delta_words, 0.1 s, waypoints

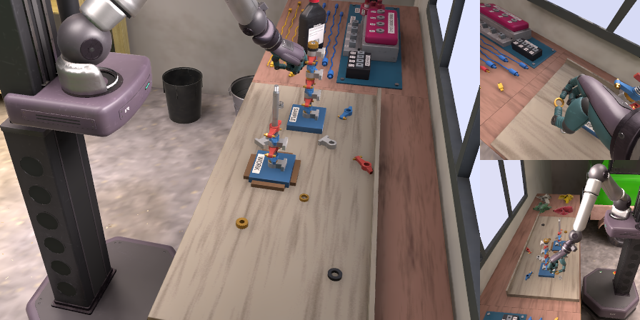R 149 737 1463, 1 94 35, 100 0 -2, 9, tips 18 30 106, 18 63 108, 6 44 67, -10 41 60, -21 40 54. Base. Camera 864, 0 59 81, 100 0 0

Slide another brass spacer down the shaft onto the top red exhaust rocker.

R left 37 up 59 near 53 cw 1 close 3t499501500i500498499m500500500r500500500l500500500 B500500500
